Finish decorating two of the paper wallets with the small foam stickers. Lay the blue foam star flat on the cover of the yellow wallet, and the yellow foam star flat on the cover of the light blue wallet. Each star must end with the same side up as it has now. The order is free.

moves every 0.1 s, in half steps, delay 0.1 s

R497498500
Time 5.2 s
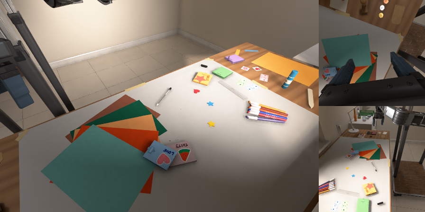C544 R414556316494599487411501545094e460510402

R497502500
R497512500e500514500
R497526500e500530500
R497538500e500540500
R497546500e501544501
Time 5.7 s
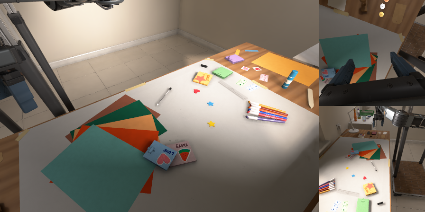C544 R414562316494599487411501545094e460516402

R499544501e501544501
R499540501e500542500
R497540500e500544500
R497540500e500542500
R497536500e500540500
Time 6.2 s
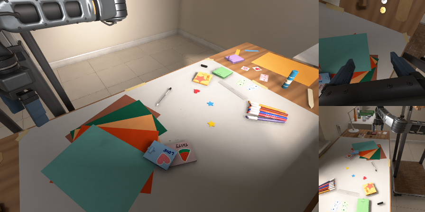C544 R414575316494599487411501545094e460528402

R497536500e500540500
R497536500e500540500
R497534500e500538500
R497532500e500536500
R497526500e499532499
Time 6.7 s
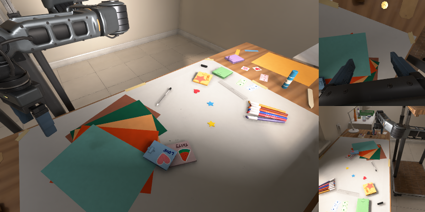C544 R414585316494599487411501545094e460539402

R499514501e499522501
hold
hold
hold
R497498500
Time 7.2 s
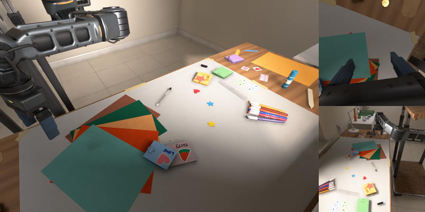C544 R415587316494599487411501545094e460542403

R497498500500500500460
R509498502497498497460
R527500508491494492460
R552500514484488488500
R576502520478484486461
R592504526475482486500
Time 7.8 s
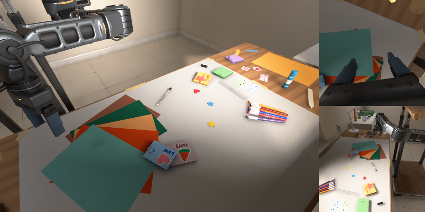C544 R423588318502597478408510538072e466540412

R598504529477480487500
R599504527477480490500e544516580
R601504529478480491500
R599504530481482494500
R598504532483482495500
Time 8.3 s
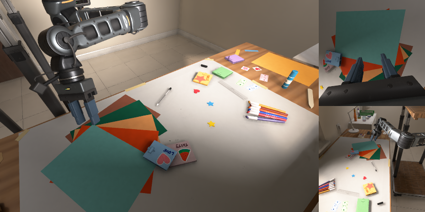C544 R451590326517590459405526517046e478544434

R598504532484480497500
R598504532484480499500
R595504532487482502500
R597504533489482503500
R597504533489482503500
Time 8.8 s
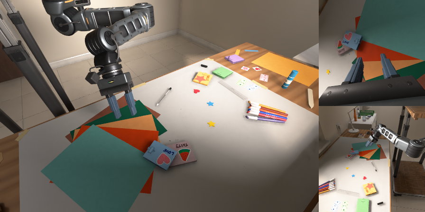C544 R478591334525583451404527496046e483550453

R597506533490482505500
R597506533493482505500
R595506535495482506500
R595504535495480509500
R595504535496480510500
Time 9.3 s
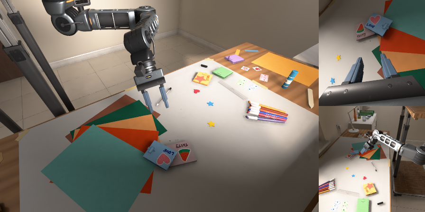C544 R506594344529581450405520478046e484555463

R595506535501482511500
R595506535503482511500
R594506536503480511500
R593506538506480514500
R593506538509480517500
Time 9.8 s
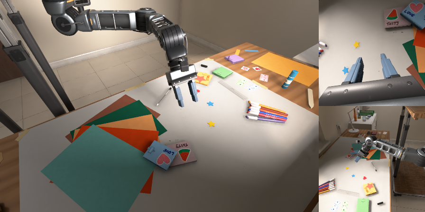C544 R533597354528586456409510461046e484556462

R594506536512480516500
R585506534514482515500
R571504529514484515500
R554502524512486511500
R536500517510490507500
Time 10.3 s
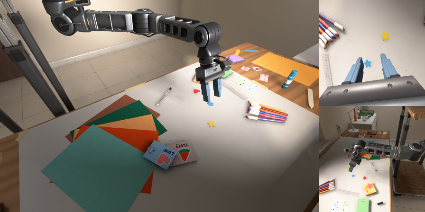C544 R556600363519594470416500446046e481553442

R520496510507494504500
hold
R500496500
hold
hold
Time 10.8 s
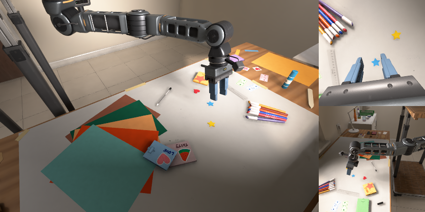C544 R560600365517595475418500443046e478552434

hold
hold
R496492502
R496490502
hold
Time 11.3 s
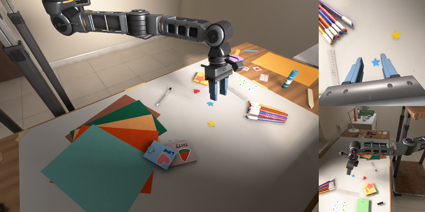C544 R560599365518595475418501443046e479551435

hold
R494508500501500501500
R492520500503502503500
R490530502504502504500
R490532502507502504500
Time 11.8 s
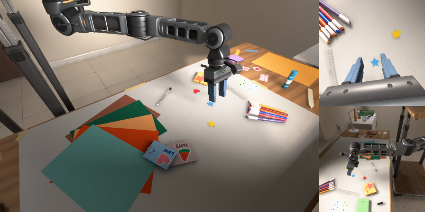C544 R559604365516596477417500444046e478553433

R490528502506500503500
R492520500504500501500
R496514504
R496510499
R499508501
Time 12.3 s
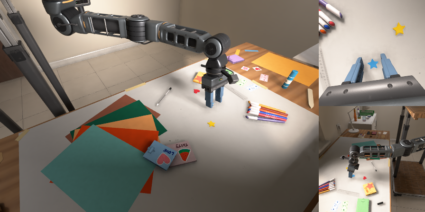C544 R558610365514597480417501444046e477556431

R497506500
R497504500
R497504500
R497506500
R497508500
R497510500
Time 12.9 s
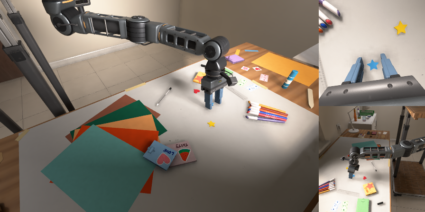C544 R558612365514597480417500444046e478557431

R497512500501500501500
hold
hold
hold
R499504499
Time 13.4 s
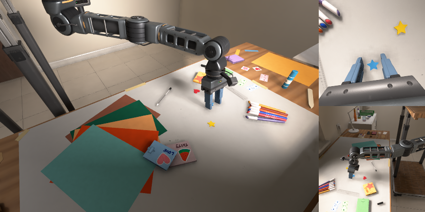C544 R558612365514597480417500444046e477557430

R500496497
R500498497
R499500499
hold
R499500499499500499482
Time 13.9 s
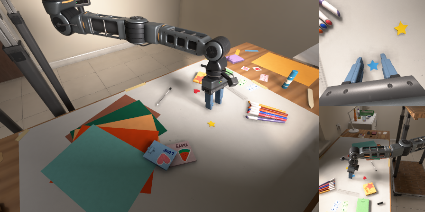C544 R558612365513597481417500444046e476557428

hold
hold
hold
hold
hold
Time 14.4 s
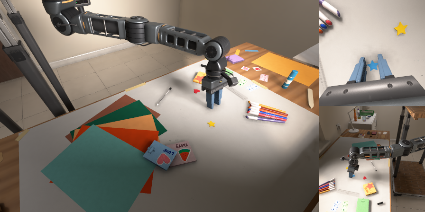C544 R558612365514597480417500444032e477557429

hold
R497500500500500500496
R496500499
R493500496499500501500
R488500492497500503500
R484500491496500504500
R481500488496502507500
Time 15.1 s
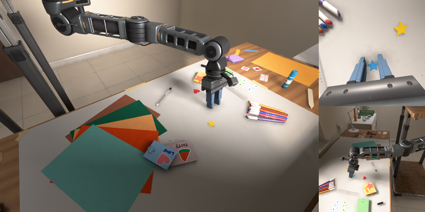C544 R558612365514597480417500444031e477557431

R478500486496502507500
R476500481
R475500480493502507500
R473500479
R472500477495502509500
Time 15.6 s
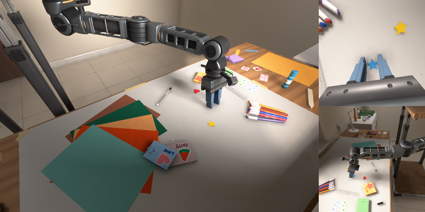C544 R557612365513597479417499444031e478557432

R470500473495502509500
R469500472493502510500
R467498471
R464498471492504512506
R488504495
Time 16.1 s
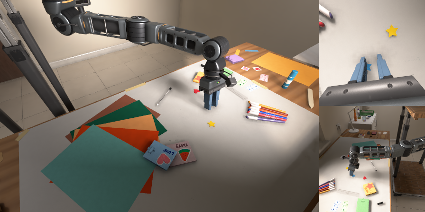C544 R554611362509597477417495444028e477557430

R499496501501500499500
hold
hold
R497496500
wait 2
R499492501
